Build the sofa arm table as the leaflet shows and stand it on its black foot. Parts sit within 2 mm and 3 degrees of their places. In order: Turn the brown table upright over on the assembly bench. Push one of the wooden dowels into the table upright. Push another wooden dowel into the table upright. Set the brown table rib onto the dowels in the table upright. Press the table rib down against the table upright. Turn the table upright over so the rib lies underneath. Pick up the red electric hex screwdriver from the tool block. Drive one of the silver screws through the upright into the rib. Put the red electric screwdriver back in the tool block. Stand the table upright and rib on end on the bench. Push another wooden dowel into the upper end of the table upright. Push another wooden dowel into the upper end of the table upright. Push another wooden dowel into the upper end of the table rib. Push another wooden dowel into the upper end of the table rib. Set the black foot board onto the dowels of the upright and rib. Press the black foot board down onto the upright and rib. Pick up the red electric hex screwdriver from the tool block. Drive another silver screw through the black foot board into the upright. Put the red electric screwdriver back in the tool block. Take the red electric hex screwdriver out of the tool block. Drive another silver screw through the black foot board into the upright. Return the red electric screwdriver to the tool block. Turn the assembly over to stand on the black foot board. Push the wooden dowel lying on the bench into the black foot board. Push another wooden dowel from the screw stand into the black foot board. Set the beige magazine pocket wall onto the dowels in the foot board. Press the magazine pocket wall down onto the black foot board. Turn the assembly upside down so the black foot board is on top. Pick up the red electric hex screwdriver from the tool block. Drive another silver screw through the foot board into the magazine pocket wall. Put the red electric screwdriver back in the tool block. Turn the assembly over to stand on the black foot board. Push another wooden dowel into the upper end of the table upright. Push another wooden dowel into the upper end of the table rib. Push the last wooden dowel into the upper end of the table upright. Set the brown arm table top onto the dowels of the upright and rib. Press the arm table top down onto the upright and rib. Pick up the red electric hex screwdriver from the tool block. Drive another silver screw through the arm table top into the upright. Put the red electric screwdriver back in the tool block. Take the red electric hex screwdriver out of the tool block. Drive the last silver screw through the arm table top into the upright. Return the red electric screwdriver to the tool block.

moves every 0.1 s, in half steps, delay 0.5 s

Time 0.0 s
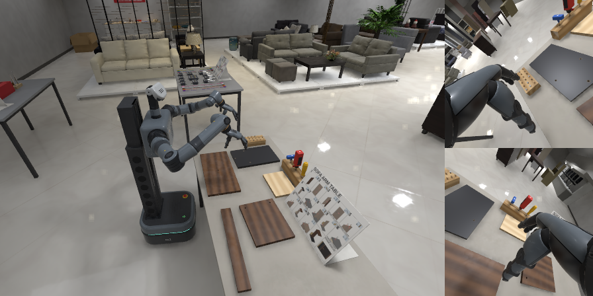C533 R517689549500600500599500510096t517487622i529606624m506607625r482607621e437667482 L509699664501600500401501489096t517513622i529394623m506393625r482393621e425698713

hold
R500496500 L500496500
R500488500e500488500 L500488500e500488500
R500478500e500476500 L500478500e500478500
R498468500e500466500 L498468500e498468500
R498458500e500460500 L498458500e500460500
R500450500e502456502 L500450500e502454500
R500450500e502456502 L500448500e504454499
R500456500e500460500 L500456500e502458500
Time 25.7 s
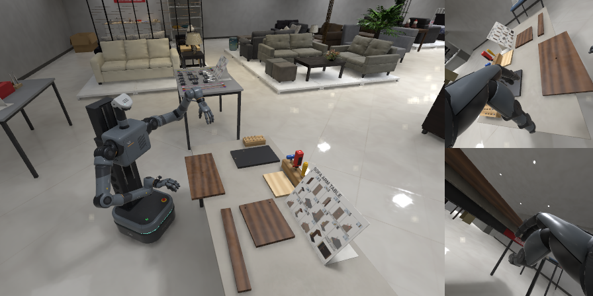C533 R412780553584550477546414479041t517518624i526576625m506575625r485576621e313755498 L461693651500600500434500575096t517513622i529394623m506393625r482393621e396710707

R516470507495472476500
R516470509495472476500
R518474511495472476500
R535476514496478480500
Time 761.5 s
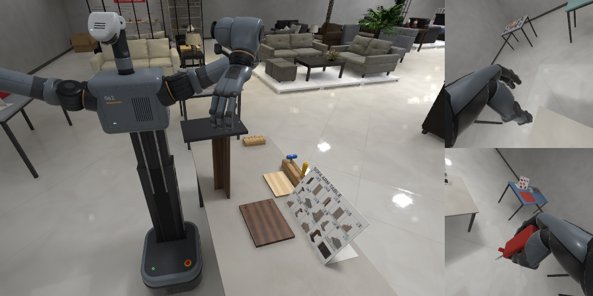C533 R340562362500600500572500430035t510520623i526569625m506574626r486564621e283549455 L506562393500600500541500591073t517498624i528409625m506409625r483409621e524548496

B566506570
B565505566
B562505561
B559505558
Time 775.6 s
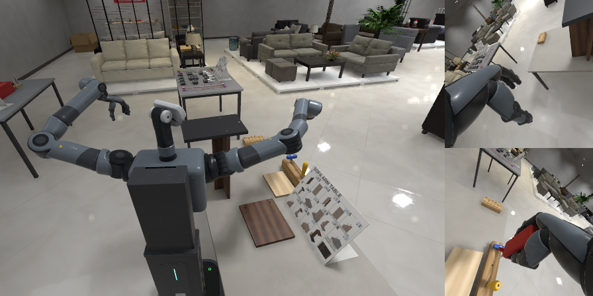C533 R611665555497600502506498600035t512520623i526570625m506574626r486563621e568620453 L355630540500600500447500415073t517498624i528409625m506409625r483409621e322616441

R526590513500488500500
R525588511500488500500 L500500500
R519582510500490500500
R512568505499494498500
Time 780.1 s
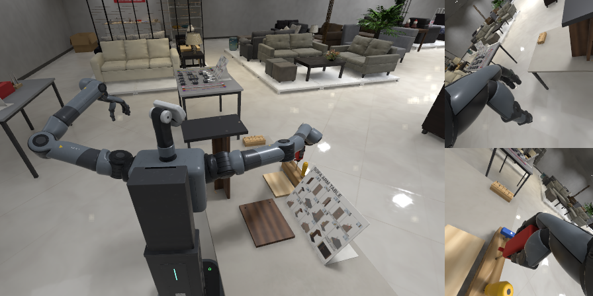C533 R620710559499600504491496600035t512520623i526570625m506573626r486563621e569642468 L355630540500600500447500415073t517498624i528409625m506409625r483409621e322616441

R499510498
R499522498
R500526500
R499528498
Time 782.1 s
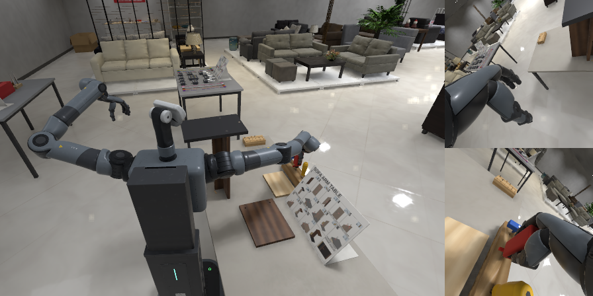C533 R620723559499600504491496600035t511520623i526570625m506574626r486563621e567650472 L355630540500600500447500415073t517498624i528409625m506409625r483409621e322616441

Rt501494500i500504500m500504500r499507500
Rt503497500i500505500m500504499r499511500
Rt504499500i501505499m500504498r499510500
Rt504498501i501506500m500505499r499510500
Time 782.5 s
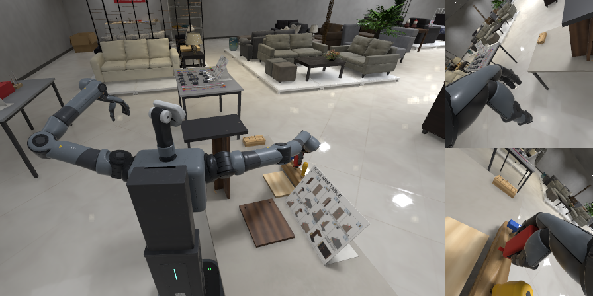C533 R620723559499600504491496600039t511518623i526572625m506576626r486564621e567650472 L355630540500600500447500415073t517498624i528409625m506409625r483409621e322616441

Ri500504500m500502500
R498498501i500502500m500499500
Rt501498500i500502500m500499500r500504500
Rt501494500i501506500m500505500r499507500
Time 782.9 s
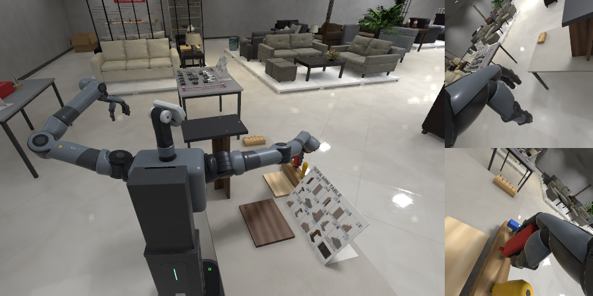C533 R620723558499600503491497600047t512514623i526576625m506579626r485571621e567650472 L355630540500600500447500415073t517498624i528409625m506409625r483409621e322616441

hold
hold
hold
hold
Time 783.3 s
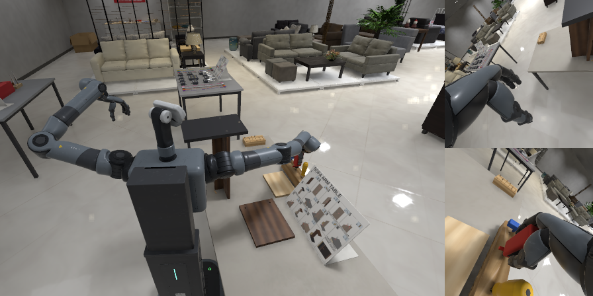C533 R620723558499600503491497600053t516512624i527581625m506583625r484580621e567649472 L355630540500600500447500415073t517498624i528409625m506409625r483409621e322616441

Rt500497500i500503500m500503500r500503500
Rt500496500i500504500m500504500r500504500
hold
hold
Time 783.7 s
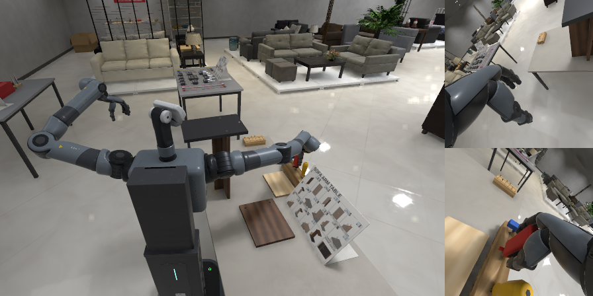C533 R620723558499600503491497600064t517507624i527587625m506587625r484587621e567649472 L355630540500600500447500415073t517498624i528409625m506409625r483409621e322616441

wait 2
R500496500
R502476499
R501452497
R499442498
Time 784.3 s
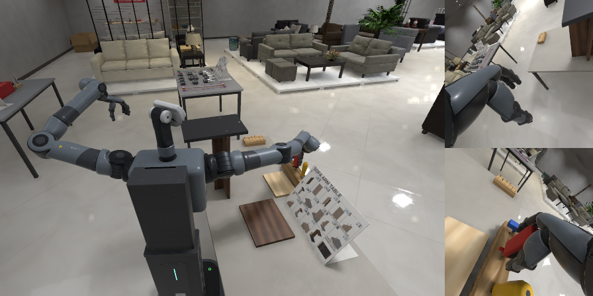C533 R620723558499600503491497600072t517503624i528591625m506591625r483591621e567649472 L355630540500600500447500415073t517498624i528409625m506409625r483409621e322616441

R499442498
R499442498
R501442497
R499444498
R499448498
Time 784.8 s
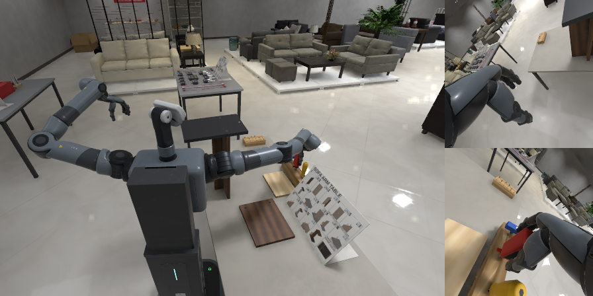C533 R620716558499600503491497600072t517502624i528591625m506591625r483591621e569645469 L355630540500600500447500415073t517498624i528409625m506409625r483409621e322616441

R501466497
hold
hold
hold
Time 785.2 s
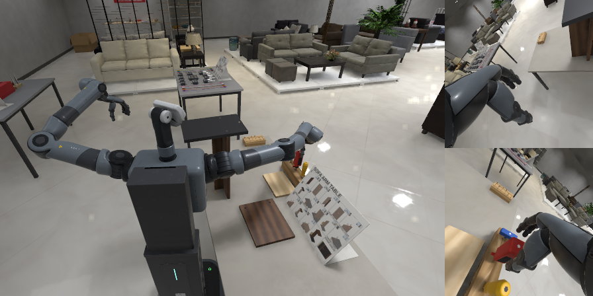C533 R620703558499600503491497600072t517502624i528591625m506591625r483591621e569638466 L355630540500600500447500415073t517498624i528409625m506409625r483409621e322616441

hold
hold
R499500503
hold
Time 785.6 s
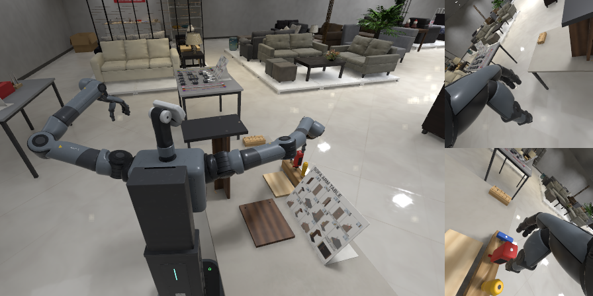C533 R620697557499600503491497600072t517502624i528591625m506591625r483591621e569637465 L355630540500600500447500415073t517498624i528409625m506409625r483409621e322616441

R500502500
hold
hold
R500498500
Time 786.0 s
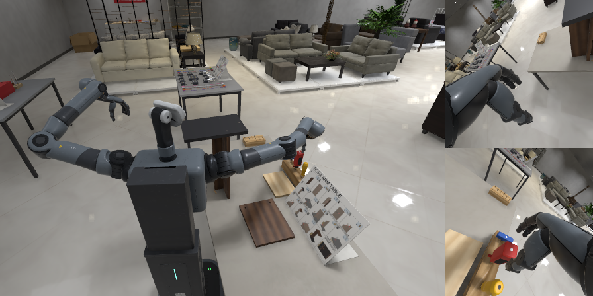C533 R620698558499600503491497600072t517502624i528591625m506591625r483591621e569637466 L355630540500600500447500415073t517498624i528409625m506409625r483409621e322616441

R500492500 L500494500
R500482500e498480501 L500482500e500484500
R500470500e499464503 L500470500e499468498
R500460500e500458500 L499460498e500458500
R499452498e499456498 L499452498e501458502
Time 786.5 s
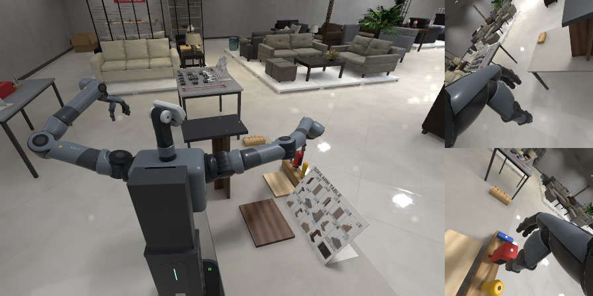C533 R620698558499600503491497600072t517502624i528591625m506591625r483591621e569637466 L355630540500600500447500415073t517498624i528409625m506409625r483409621e322616441

R499450498e499456498 L500448500e500458504
R500454500e500458500 L500454500e501460502
R500460500e500462500 L500460500e500462500
R500464500e500462500 L500462500e500462500
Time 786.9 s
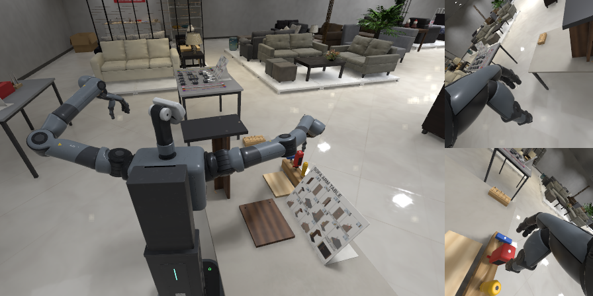C533 R620693558499600503491497600072t517502624i528591625m506591625r483591621e569631466 L355625540500600500447500415073t517498624i528409625m506409625r483409621e322610441

R500464500e500462500 L500462500e500462500
R500462500e500462500 L499462498e499460498
R500458500e500458500 L499460498e500458500
R500458500e500458500 L500458500e500458500
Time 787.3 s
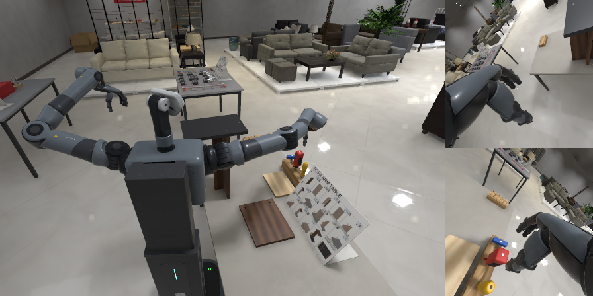C533 R620682558499600503491497600072t517502624i528591625m506591625r483591621e569621466 L355614540500600500447500415073t517498624i528409625m506409625r483409621e322601442

R500456500e500456500 L500456500e500456500
R499458498e500456500 L500456500e500456500
R500458500e500458500 L500460500e500458500
R500458500e500458500 L500460500e500458500
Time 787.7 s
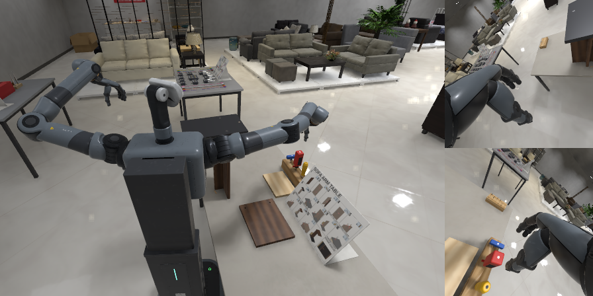C533 R621675558499600503491497600072t517502624i528591625m506591625r483591621e569615466 L355607540500600500447500415073t517498624i528409625m506409625r483409621e322594442

R500460500e500458500 L498460501e499458498
R500466500e500460500 L500464500e500456496
R500478500e500470500 L499478498e500466496
R500488500 L500490500e501484497
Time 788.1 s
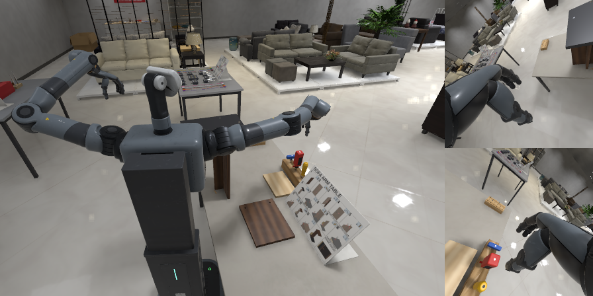C533 R620665558499600503491497600072t517502624i528591625m506591625r483591621e569605466 L355597540500600500447500415073t517498624i528409625m506409625r483409621e322585442

L500498500
hold
hold
hold
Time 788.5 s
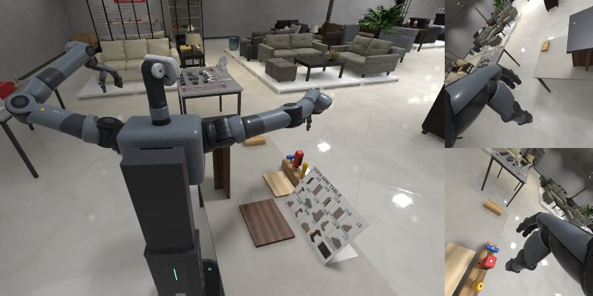C533 R620657558499600503491497600072t517502624i528591625m506591625r483591621e569596466 L355589540500600500447500415073t517498624i528409625m506409625r483409621e322575441

hold
B500500495
B500500484
R500500500 B500500468
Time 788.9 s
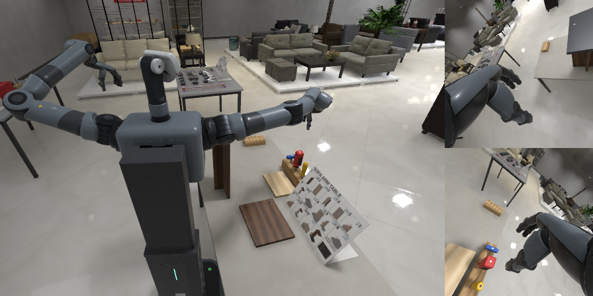C533 R620656558499600503491497600072t517502624i528591625m506591625r483591621e569594466 L355588540500600500447500415073t517498624i528409625m506409625r483409621e322573441

R503502498 L505498501 B500500454
R507502496 B500500443
R507502495 B500500436
R502500496 B500500430
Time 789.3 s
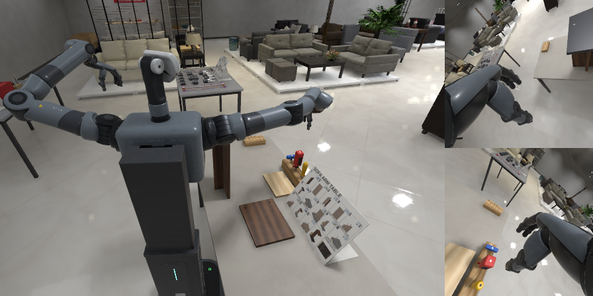C533 R622655555499600503493497600072t517502624i528591625m506591625r483591621e570594464 L357588541500600500445500416073t517498624i528409625m506409625r483409621e323573443

L500500500 B500500426
B500500425
R499498499 B500500428
R501500498 B500500432
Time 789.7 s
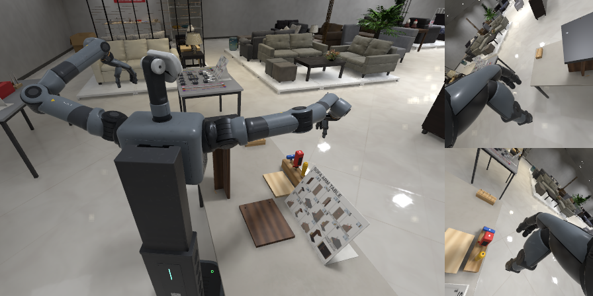C533 R639656529500600503506497600072t517502624i528591625m506591625r483591621e574594450 L374588553500600500435500424073t517498624i528409625m506409625r483409621e326573457

R500500500 B500500438
B500500448
R499498502 L497500498 B500500461
B500500474
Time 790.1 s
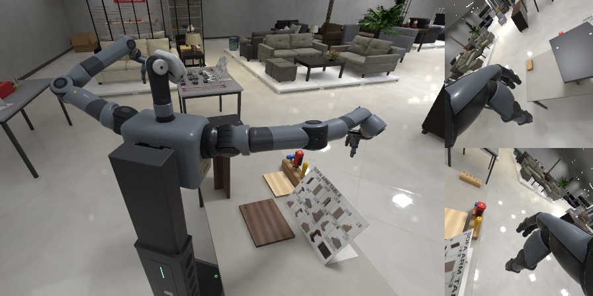C533 R660656478500600503531497595072t517502624i528591625m506591625r483591621e577594414 L409588566500600500418500443073t517498624i528409625m506409625r483409621e340573488

R495496504 L495500502 B500500487
R496498507 L494500504 B497500501
B488500516
B475499533
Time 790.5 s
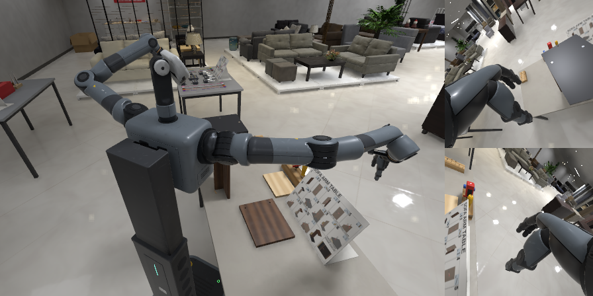C533 R666656444501600503545497589072t517502624i528591625m506591625r483591621e574594396 L432588570499600500410500456073t517498624i528409625m506409625r483409621e350573502

R494494495 L491496491 B464498548
R490490493 L485494485 B455498559
L485494486 B448497564
R496494495 B445497568
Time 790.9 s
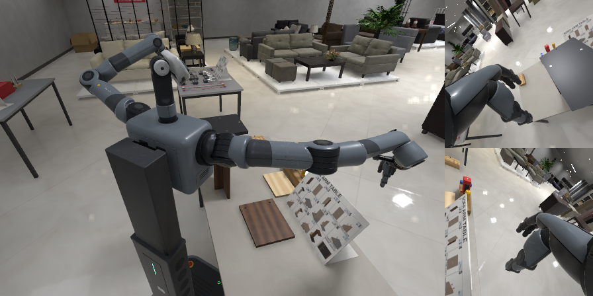C533 R666656438501600503548497588072t517502624i528591625m506591625r483591621e573594389 L436588570499600500409499459073t517498624i528409625m506409625r483409621e354573506

R502502501 B444496571
B447496568
B452497559
R503500500 B460498546
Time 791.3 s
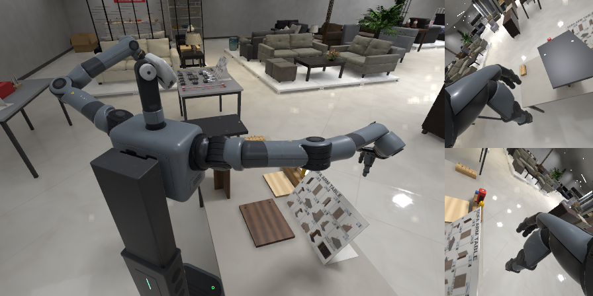C533 R653656457501600503534497594072t517502624i528591625m506591625r483591621e569595394 L405588551500600500416500445073t517498624i528409625m506409625r483409621e336573480

L504502504 B470499535
R505504503 L506502508 B481499523
B493500509
R505508506 L508504514 B507500504
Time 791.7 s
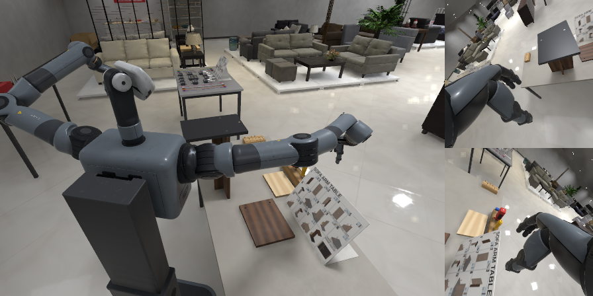C533 R630655479500600503513497599072t517502624i528591625m506591625r483591621e562595399 L367587517500600500430500429073t517498624i528409625m506409625r483409621e316573433

B522500509
R502504509 B535500519
R497502512 L495504514 B546501528
B554502532
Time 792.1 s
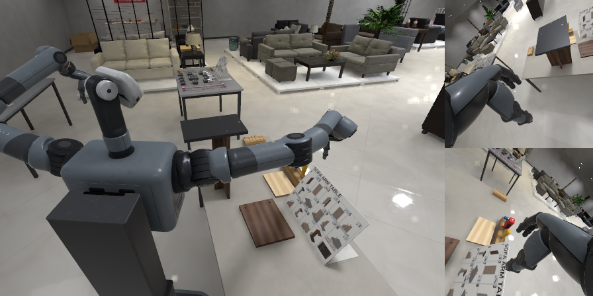C533 R619655485500600504503496600072t517502624i528591625m506591625r483591621e557594401 L353587498500600501437500422073t517498624i528409625m506409625r483409621e309573404

B558502533
R496500505 L497502502 B560502530
R500500500 B558501528
B553501526
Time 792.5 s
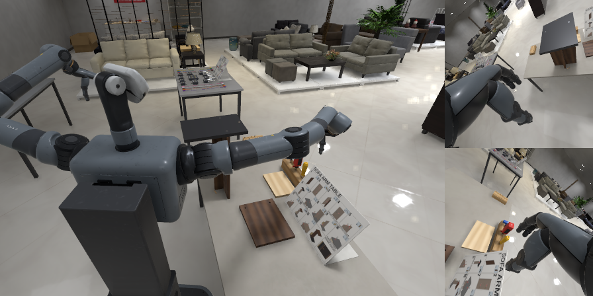C533 R616655506499600504499496600072t517502624i528591625m506591625r483591621e557594419 L350587509499600500440500420073t517498624i528409625m506409625r483409621e309573414

B544501523
B533501518
R500494491 B520500509
hold
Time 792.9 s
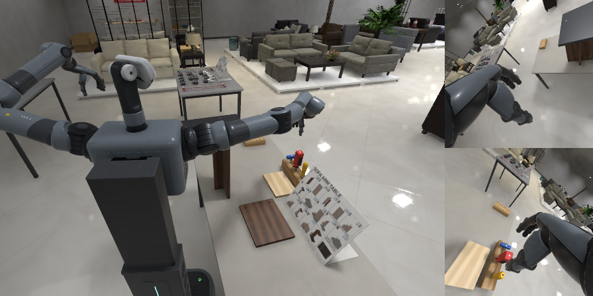C533 R602656551499600503489497599072t517502624i528591625m506591625r483591621e552595457 L337588528500600500448500414073t517498624i528409625m506409625r483409621e306573428

B501500499
L507494488 B501500499
R503500496 B503500500
B504500502
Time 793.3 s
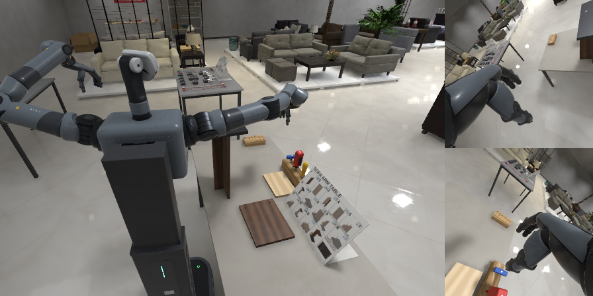C533 R592656575499600502484497599072t517502624i528591625m506591625r483591621e549595477 L329588538500600499453499412073t517498624i528409625m506409625r483409621e304573435

B504500503
B505500504
B507500504
B507500504
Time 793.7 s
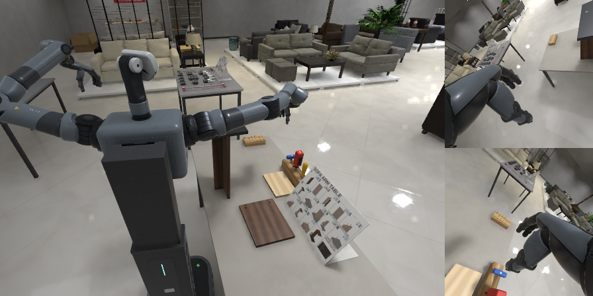C533 R593655574499600504484496599072t517502624i528591625m506591625r483591621e548594480 L330587537499600500453500412073t517498624i528409625m506409625r483409621e304573437

B508500504
B509500505
B509500506
B509500506
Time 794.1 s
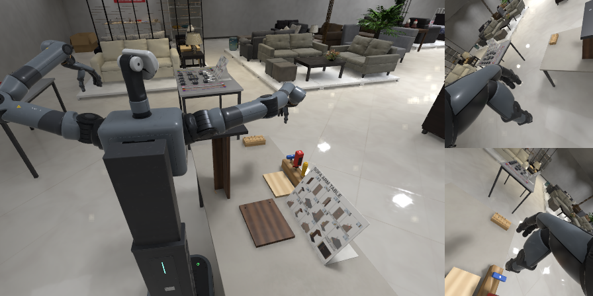C533 R591656579499600503483497599072t517502624i528591625m506591625r483591621e547594483 L328588540500600500454500411073t517498624i528409625m506409625r483409621e303573438

B510500505
B511500505
B511500505
B510500505
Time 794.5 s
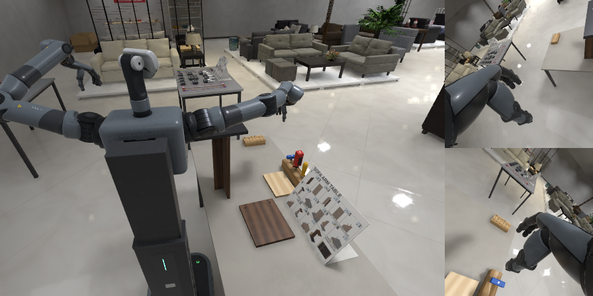C533 R589656584499600503482497598072t517502624i528591625m506591625r483591621e547594487 L327588542500600500455500411073t517498624i528409625m506409625r483409621e303573440

B510500505
B511500506
B510500506
B510500505
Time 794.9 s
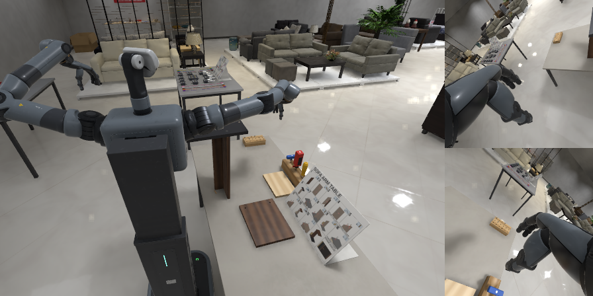C533 R585655592499600503480497598072t517502624i528591625m506591625r483591621e545594495 L324588545500600500457500410073t517498624i528409625m506409625r483409621e302573443

B510500505
B509500505
B508500504
B507500503
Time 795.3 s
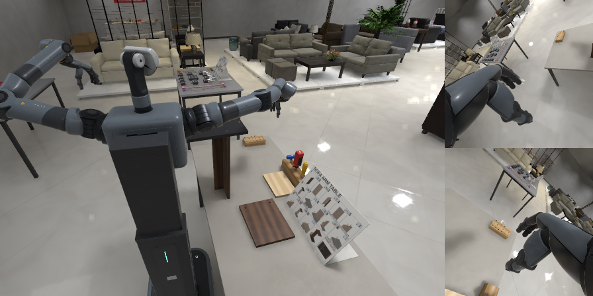C533 R582656598499600503479497598072t517502624i528591625m506591625r483591621e543594500 L322588547500600500458500409073t517498624i528409625m506409625r483409621e301573445

B507500503
B506500503
B505500503
B504500503
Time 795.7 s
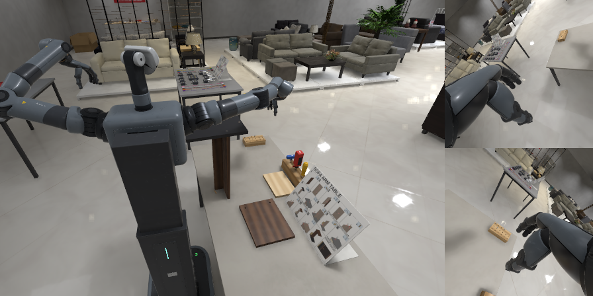C533 R579656605499600503477497597072t517502624i528591625m506591625r483591621e541594506 L319588550500600500459500409073t517498624i528409625m506409625r483409621e300573447

B504500502
hold
hold
hold
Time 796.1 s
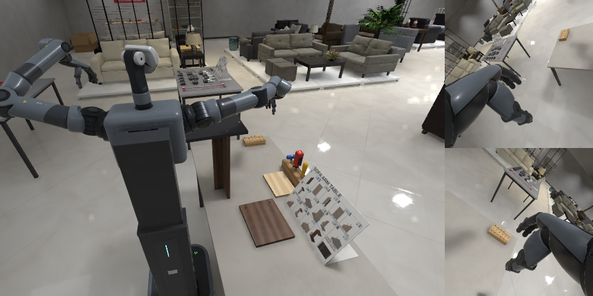C533 R577656609499600503476497597072t517502624i528591625m506591625r483591621e540594510 L318588552500600500460500408073t517498624i528409625m506409625r483409621e300573448

B501500500
hold
hold
B501500500
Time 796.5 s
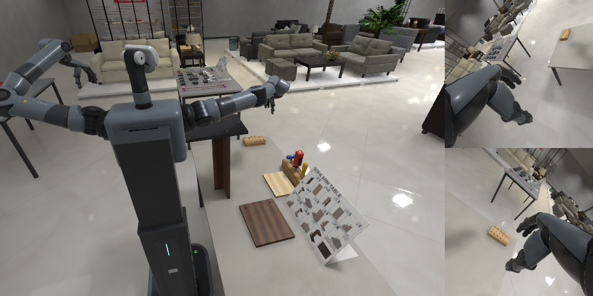C533 R576656611499600503476497597072t517502624i528591625m506591625r483591621e540594512 L317588552500600500461500408073t517498624i528409625m506409625r483409621e300573449

B502500501
B503500501
B503500502
B503500502
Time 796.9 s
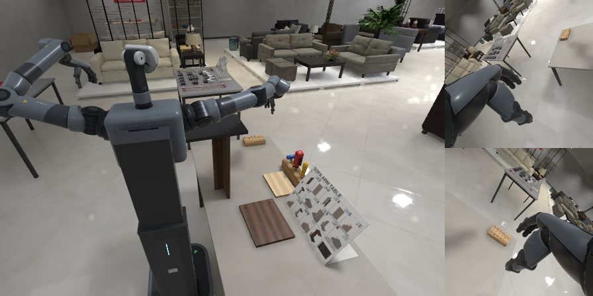C533 R576656611499600503476497597072t517502624i528591625m506591625r483591621e540594513 L317588552500600500461500408073t517498624i528409625m506409625r483409621e299573449

B503500502
B503500502
B503500502
B504500502
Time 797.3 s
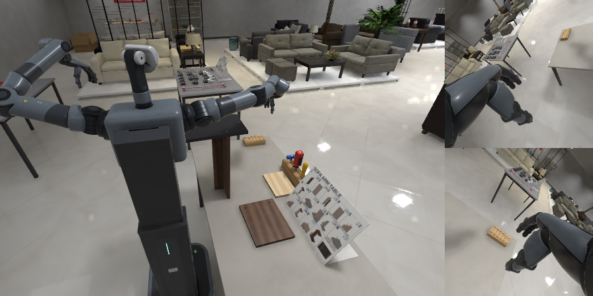C533 R575655612499600503476497597072t517502624i528591625m506591625r483591621e539594514 L316588553500600500461500408073t517498624i528409625m506409625r483409621e299573450

B504500502
B504500503
B505500503
B505500503
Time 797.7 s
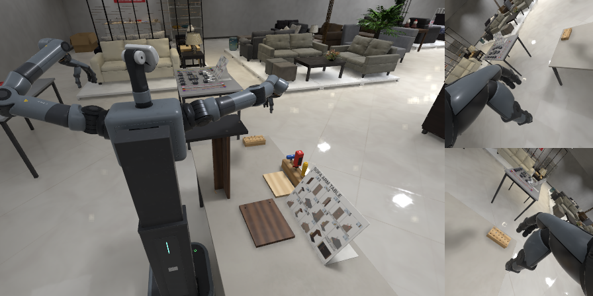C533 R574656615499600503475497597072t517502624i528591625m506591625r483591621e539594515 L315588554500600500461500408073t517498624i528409625m506409625r483409621e299573451

B505500502
B505500503
B505500503
B505500503
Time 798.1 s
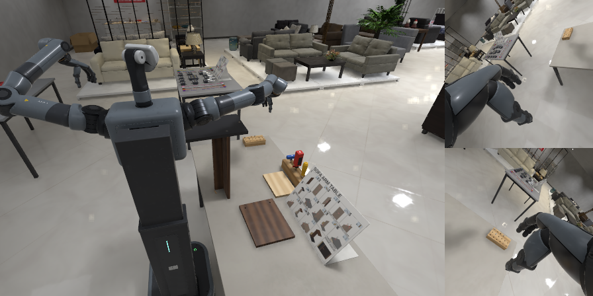C533 R573656617499600503474497597072t517502624i528591625m506591625r483591621e538594518 L314588555500600500462500407073t517498624i528409625m506409625r483409621e299573451

B506500502
B506500503
B505500503
B505500503
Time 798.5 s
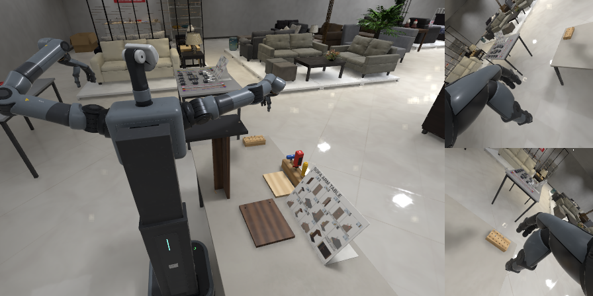C533 R571655621499600503474497596072t517502624i528591625m506591625r483591621e537594521 L313588556500600500463500407073t517498624i528409625m506409625r483409621e298573453

B505500503
B505500503
B505500503
B506500502
